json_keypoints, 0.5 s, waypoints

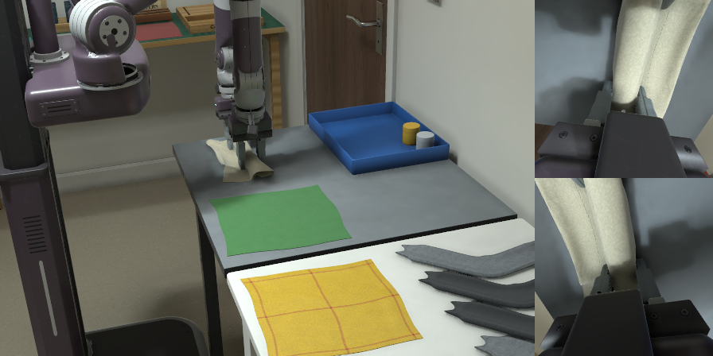R 369 -50 15, 0 13 -99, 100 1 0, 36. L 367 74 15, 1 -13 -99, -100 -1 -1, 35. Base. Camera 21 -1671 766, 21 88 -43, 97 -25 -5
{"right": {"points": [369.8, -64.6, 134.1, 341.1, -49.9, 15.1, 397.5, -49.1, 15.0]}, "left": {"points": [365.6, 89.1, 134.3, 339.4, 73.2, 15.1, 394.0, 73.8, 15.5]}, "base": [0.0, 0.0, 0.000]}

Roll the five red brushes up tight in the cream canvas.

{"right": {"points": [370.7, -64.5, 133.4, 346.1, -49.2, 14.3, 396.4, -49.0, 14.5]}, "left": {"points": [366.2, 88.5, 132.8, 342.7, 72.9, 13.7, 391.3, 73.0, 14.0]}}
